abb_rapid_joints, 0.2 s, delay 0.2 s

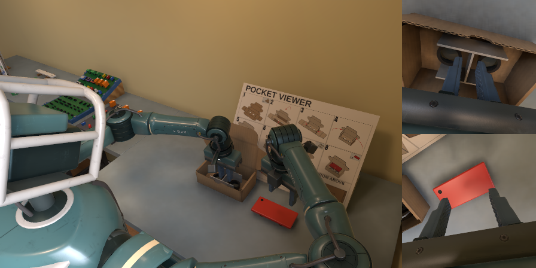R joints 110 56 -101 100 -84 90 -123, 484 -286 106, 12 -2 -99, -24 -97 -1, 58. L joints 92 -3 -90 65 -95 88 -110, 517 -79 39, 14 0 -99, -3 100 -1, 21. Torso joints 252. Base. Camera -78 -476 744, 62 51 -60, 59 -80 -7
T_ROB_R: MoveAbsJ [109.7,55.9,-100.6,100.3,-83.6,89.6,-122.7], vmax, fine, tool0;
T_ROB_R: g_MoveTo 58.2;
T_ROB_L: MoveAbsJ [92.4,-3.0,-90.3,65.3,-95.1,87.6,-109.8], vmax, fine, tool0;
T_ROB_L: g_MoveTo 21.5;
Set_torso [252.4];
Set_base [0.0,0.0,0.0];

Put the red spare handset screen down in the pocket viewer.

T_ROB_R: MoveAbsJ [109.8,52.7,-103.2,99.0,-82.3,89.4,-90.8], vmax, fine, tool0;
T_ROB_R: g_MoveTo 84.2;
T_ROB_L: MoveAbsJ [96.2,-2.5,-87.8,66.1,-92.6,91.3,-109.7], vmax, fine, tool0;
T_ROB_L: g_MoveTo 69.5;
Set_torso [253.4];
